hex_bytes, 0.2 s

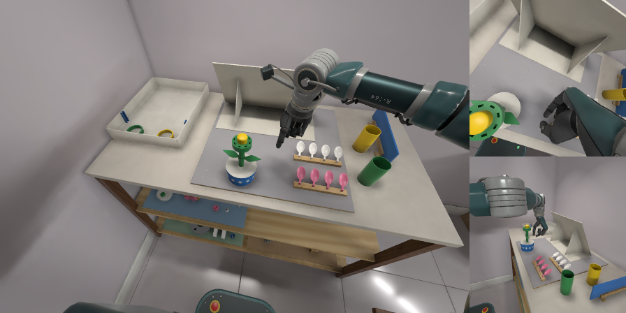R 132 414 387, -27 86 -43, 31 50 81, 0, tips 16 35 123, 17 57 124, 6 43 74, -10 40 65, -21 39 59. Base. Camera 579, 0 78 63, 100 0 0

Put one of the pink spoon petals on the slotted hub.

66795B8C0A0870B76CE857FD7CA80A7F783380C80080080080180480D800800800800800800
